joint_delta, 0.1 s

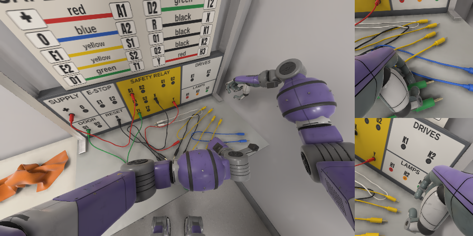R joints 59 37 -13 75 73 -76 -29, 581 -265 969, -1 25 -97, 81 57 14, 11, tips 17 28 107, 17 66 108, 6 43 74, -10 40 66. L joints 52 -10 -84 82 -10 -90 132, 376 -216 819, 21 -46 -86, -80 -59 12, 1, tips 19 -34 106, 19 -56 109, 7 -44 63, -10 -41 56. Torso joints 478. Base. Head 0 52. Camera 137 0 1361, 62 0 -79, 0 -100 0

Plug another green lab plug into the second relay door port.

R500500500499500500500500i500500500m500500500r500500500 L530508486536531466510499t501480487i504520486m500499499r500498499 B500500500
